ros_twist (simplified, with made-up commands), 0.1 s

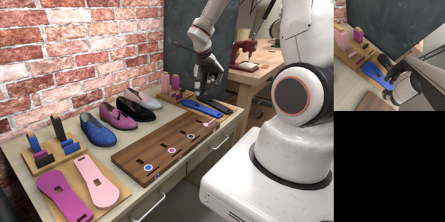R 504 -297 120, -2 21 -98, 6 -97 -21, 28, tips 22 42 177, 34 91 179, 9 91 178, -14 57 94, -30 55 84. Base. Camera 28 453 495, 60 -64 -48, -73 -68 0

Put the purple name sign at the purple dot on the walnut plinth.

twist: {linear: {x: 0.097, y: -0.048, z: -0.006}, angular: {x: -0.07, y: -0.04, z: 1.25}}
gripper: {position: 0.029}
thumb: {thumb_x: 0.000, thumb_y: 0.000, thumb_z: 0.000}
index: {index_x: 0.000, index_y: 0.000, index_z: 0.000}
middle: {middle_x: 0.000, middle_y: 0.000, middle_z: 0.000}
ring: {ring_x: 0.000, ring_y: 0.000, ring_z: 0.000}
little: {little_x: 0.000, little_y: 0.000, little_z: 0.000}
cmd_vel: {linear: {x: 0.000, y: 0.000}, angular: {z: 0.00}}
